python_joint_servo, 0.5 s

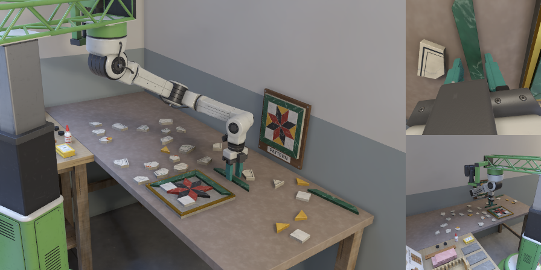R joints 10 61 92 80 -61 -84 20, 598 -416 22, 1 0 -100, -92 39 0, 40. Torso joints 501. Base. Camera -898 -1068 897, 81 44 -40, 49 -87 5
arm.servo_j([0.175, 1.065, 1.608, 1.402, -1.070, -1.459, 0.357])
arm.gripper.move(0.040)
torso.move(0.501)
base.move(0.000, 0.000, 0.000)

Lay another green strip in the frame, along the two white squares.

arm.servo_j([0.173, 1.063, 1.609, 1.405, -1.069, -1.460, 0.355])
arm.gripper.move(0.000)
